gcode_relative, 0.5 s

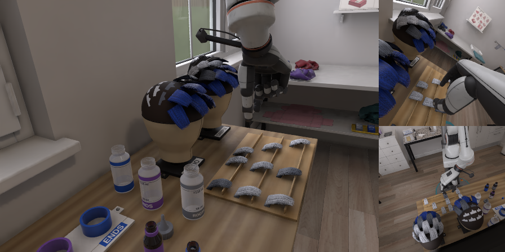R 548 -82 200, 4 -2 -100, 22 -98 3, 26, tips 21 33 177, 22 100 178, 9 61 105, -14 57 93, -31 56 84. Base. Camera 189 511 449, 66 -64 -39, -71 -70 -4

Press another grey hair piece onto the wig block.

G91 G1 X-73.2 Y-20.6 Z-87.1 A-0.2 B0.7 C2.2 S26.1
